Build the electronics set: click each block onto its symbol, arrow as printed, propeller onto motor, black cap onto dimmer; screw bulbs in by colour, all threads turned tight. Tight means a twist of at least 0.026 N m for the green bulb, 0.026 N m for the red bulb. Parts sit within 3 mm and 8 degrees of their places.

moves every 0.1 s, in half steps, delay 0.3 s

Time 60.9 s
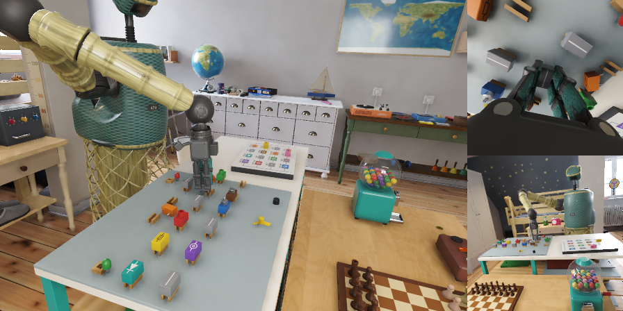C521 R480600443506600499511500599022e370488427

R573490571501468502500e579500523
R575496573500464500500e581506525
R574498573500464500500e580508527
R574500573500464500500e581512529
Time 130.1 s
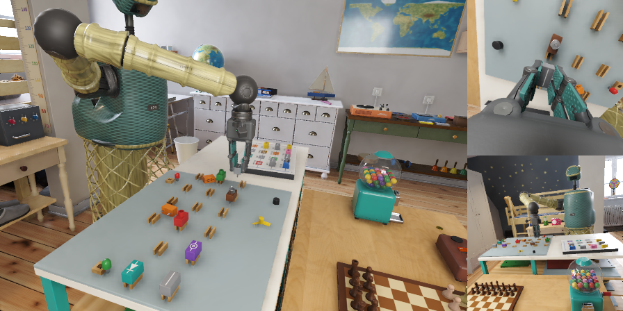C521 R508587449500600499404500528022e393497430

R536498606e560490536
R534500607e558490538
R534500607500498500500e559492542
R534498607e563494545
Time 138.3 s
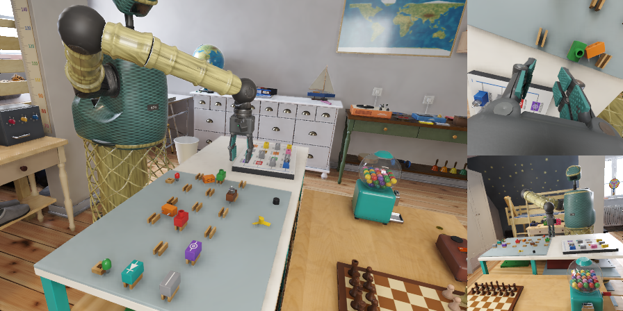C521 R508591476500600501404500527044e402494435

R453498404500502500500e435510474
R453500404e436512476
R451500404499502503500e439514479
R451500404e442512483
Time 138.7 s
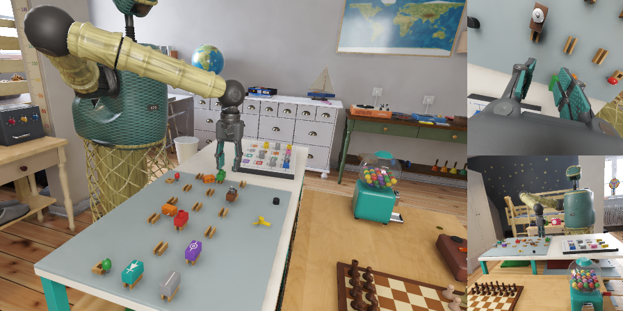C521 R497591452500600501404500528044e382497426

R453498406498502501500e443512485
R453498406e445514486
R453500404500502500500e448514487
R453500404500502500500e450516488
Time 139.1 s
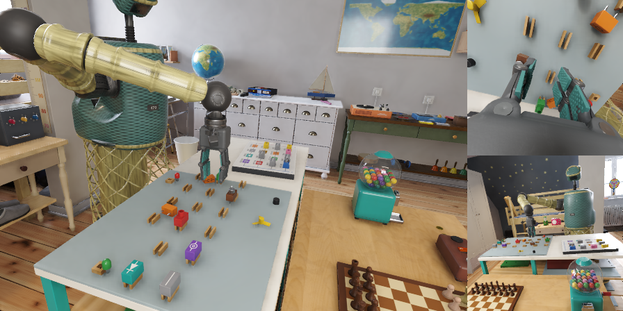C521 R486591431500600501404500530044e369500422

R457502411
R461504424498502501500
R472506444
R482506464
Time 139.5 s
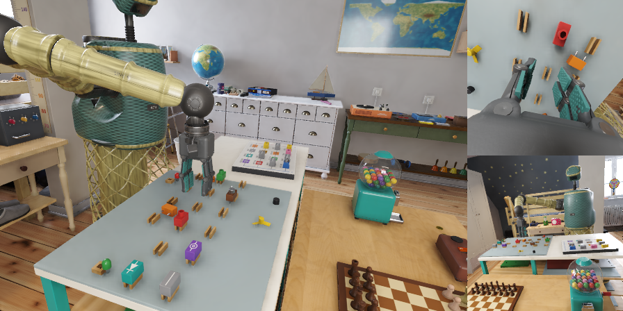C521 R477591413500600501405500531044e360503420

R490508482
hold
hold
hold
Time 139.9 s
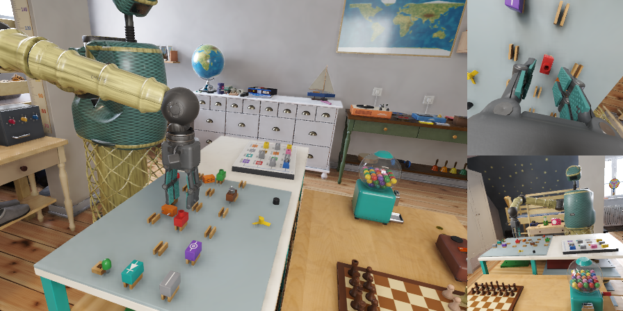C521 R470592399500600501405500532044e355504419

hold
hold
R503498503
hold
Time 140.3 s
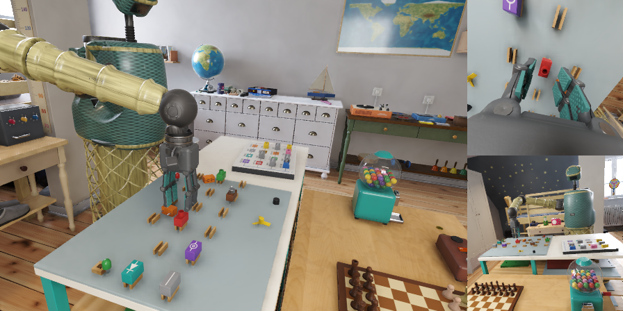C521 R470593399500600500405500532044e355504419

R503498501
hold
hold
R501518502e499514496
R501536502e501520496
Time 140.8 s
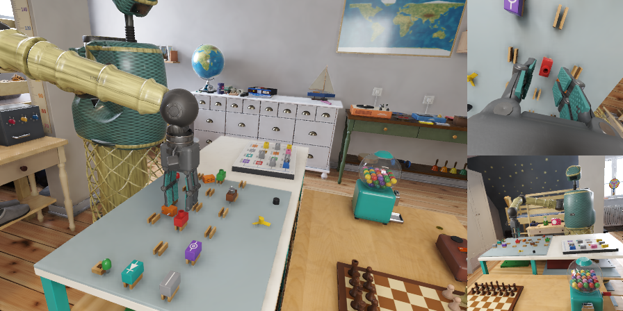C521 R470593399500600500405500532044e355504419

R498548501500498500500e505524494
R500544500
R498532501
R498518501
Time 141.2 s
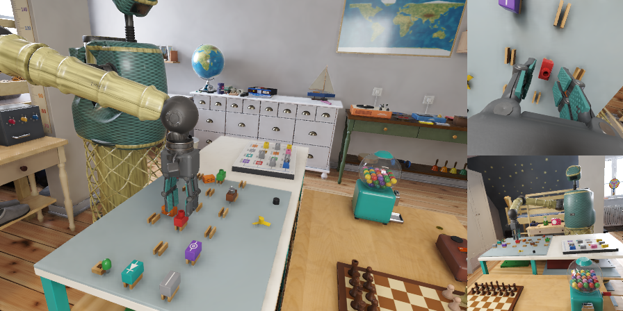C521 R470598399500600500405500531044e356507419

R498508501
hold
hold
R501498502500500500460
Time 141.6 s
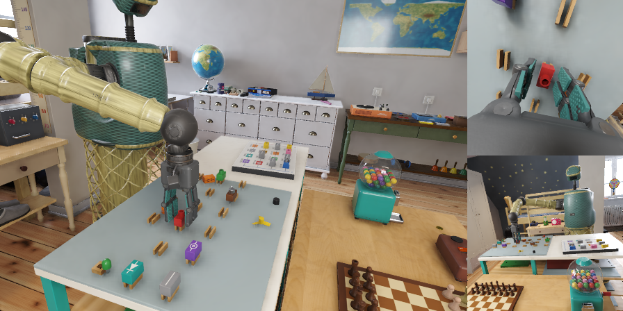C521 R470604399500600500405500531044e356510418

R501498502500500500460
R501498502500500500460
R500498500500500500474
hold
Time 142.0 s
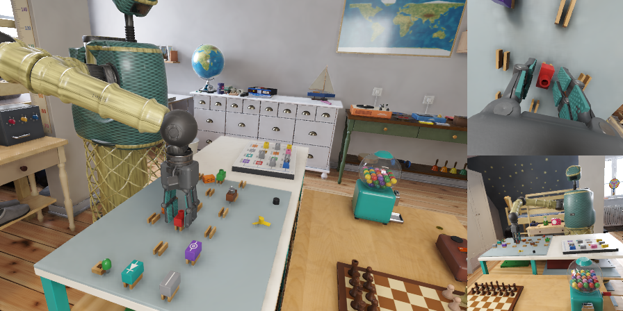C521 R469604399500600500405500531036e356510418

hold
hold
R501482502
R503462503
R509436516
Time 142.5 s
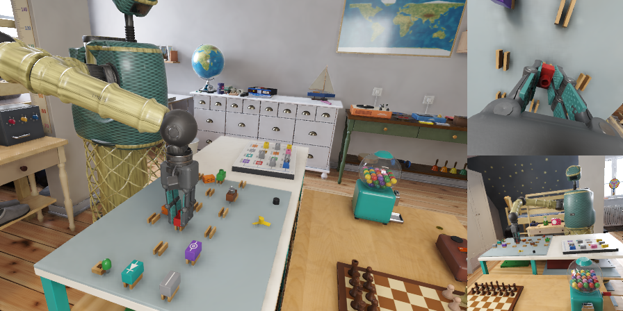C521 R469604399500600500405500531022e356510418

R517422534e501468508
R531434559e516470510
R542460581e533474511
R550480593e545478511
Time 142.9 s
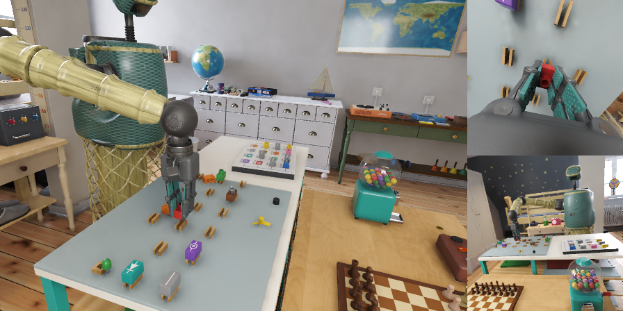C521 R470597400500600500405500531022e356506419

R552492597500498500500e550484512
R552500597e554488512
R551500595500498500500e557486515
R552500597e560484517
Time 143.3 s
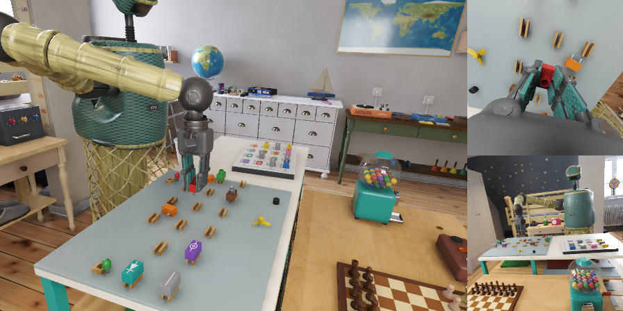C521 R480587418500600500405500531022e365499422

R552500597502498499500e560486519
R552500599502498499500e565488521
R552500599500498500500e567490525
R552498597500498500500e567490527
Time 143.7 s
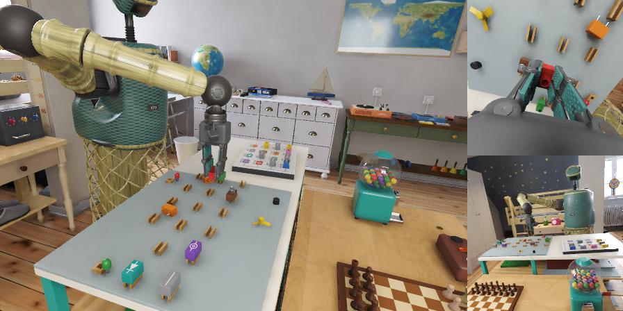C521 R490587437500600499404500530022e375497424

R552498597e568488531
R552498597502498499500e569490533
R552500597e572494536
R551500595499498498500e571494538
